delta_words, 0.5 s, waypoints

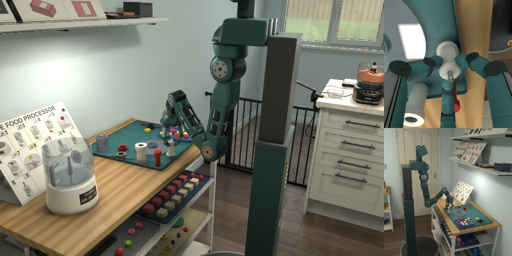R -83 616 1446, 0 100 0, 41 0 -91, 20, tips 0 -17 152, 17 10 153, -16 9 152. Base. Camera 699, 1 35 94, 100 -2 0

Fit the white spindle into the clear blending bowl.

R left 73 up 85 near 13 tipaway 10 tipleft 4 close 14t500528482i465479470m533481473 B500500500
